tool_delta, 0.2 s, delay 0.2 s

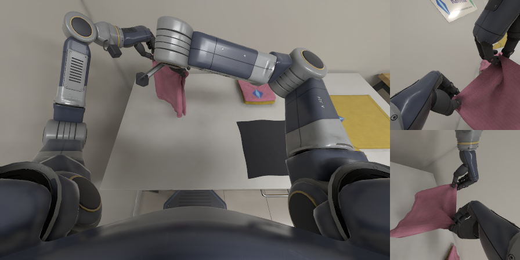R -45 309 416, 31 89 32, -50 -13 86, 0, tips 17 44 125, 20 61 126, 5 57 128, -12 50 122, -28 52 109. L -157 307 525, 31 89 32, -71 44 -55, 1, tips 14 -34 124, 22 -50 126, 2 -49 126, -13 -47 122, -28 -49 109. Base. Head 0 60. Camera 1410, 0 87 50, 100 0 0

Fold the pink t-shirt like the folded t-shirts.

R459503507488494486499t503535480i499480492m500484492r500500500l500500500 L510482496509489485499t505464483i496522489m504512493l500500500 E500499
